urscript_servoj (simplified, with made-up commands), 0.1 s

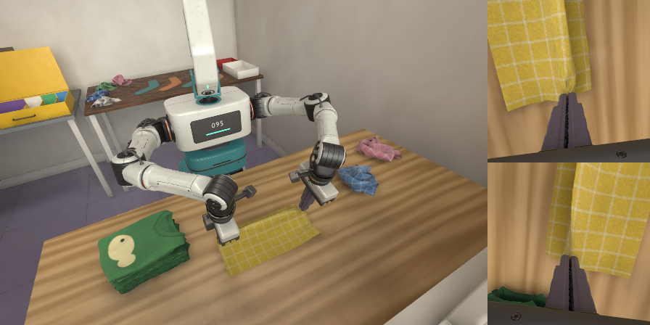R joints 100 18 -94 59 -71 107 -47, 513 -140 851, -28 0 -96, 96 0 -28, 2. L joints 107 18 -107 58 -61 101 -52, 519 155 850, -28 0 -96, -96 0 28, 2. Torso joints 195. Base. Camera 960 -233 1450, -75 31 -59, 42 91 -6
right: servoj([1.7504, 0.3164, -1.6348, 1.0281, -1.2329, 1.8663, -0.8211])
right: rq_move(251)
left: servoj([1.8609, 0.3210, -1.8725, 1.0127, -1.0568, 1.7699, -0.9113])
left: rq_move(252)
set_torso([0.195])
set_base([0.000, 0.000, 0.0000])

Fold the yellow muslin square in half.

right: servoj([1.7314, 0.3135, -1.6391, 1.0224, -1.2259, 1.8726, -0.8232])
right: rq_move(255)
left: servoj([1.8419, 0.3157, -1.8763, 1.0085, -1.0519, 1.7768, -0.9101])
left: rq_move(255)
set_base([0.000, 0.000, 0.0001])
